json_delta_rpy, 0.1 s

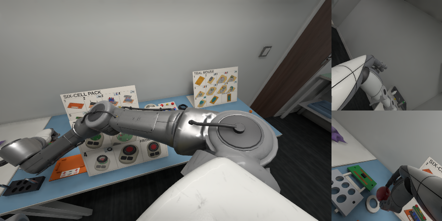R 776 138 82, 24 -10 -97, 92 -28 26, 25, tips 14 22 134, 16 78 135, 7 48 68, -11 47 60. L 458 417 512, 91 42 -9, 42 -91 0, 104, tips 9 10 133, 25 -112 135, 6 -113 135, -11 -113 131. Base. Head -46 43. Camera 114 -57 638, 50 -52 -69, -72 -70 0

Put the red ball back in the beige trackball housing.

{"right": {"position": {"x": 1.4, "y": 0.0, "z": 7.0}, "grip": 0.09}}
